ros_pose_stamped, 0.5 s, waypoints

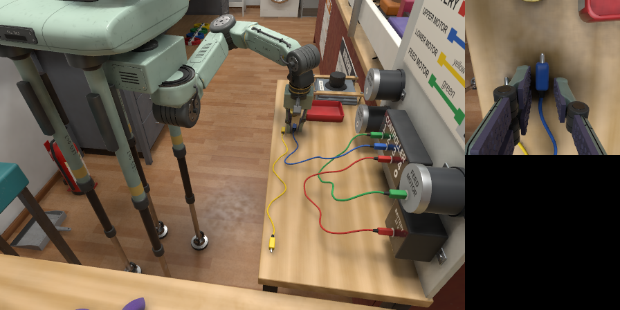R 551 182 21, -2 14 -99, 99 13 0, 24. Base. Camera 658 -647 598, -29 70 -65, 94 35 -4
pose: {position: {x: 0.5514, y: 0.1820, z: 0.0210}, orientation: {x: -0.656, y: -0.751, z: -0.046, w: 0.054}}
gripper: {position: 0.0239}
base: {forward: 0.0000, left: 0.0000, turn_left: 0.000}

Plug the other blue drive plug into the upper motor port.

pose: {position: {x: 0.5514, y: 0.1820, z: 0.0190}, orientation: {x: -0.660, y: -0.748, z: -0.046, w: 0.053}}
gripper: {position: 0.0000}
base: {forward: -0.0002, left: -0.0002, turn_left: 0.000}
